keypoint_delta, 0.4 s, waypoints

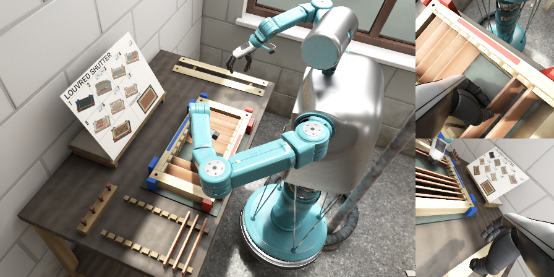R 201 917 1198, 0 100 0, -99 0 -15, 49, tips 15 14 124, 21 79 126, 4 79 125. L 15 1002 725, -30 72 -62, -35 -69 -63, 2, tips 15 -38 124, 21 -55 125, 5 -54 125. Base. Camera 1040, 5 76 65, 100 -7 0

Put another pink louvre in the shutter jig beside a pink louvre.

R500500500504500501496500499t500500500i500500500m500500500 L502496503498496498501503504t500501500i500498500m500498500 B500500500
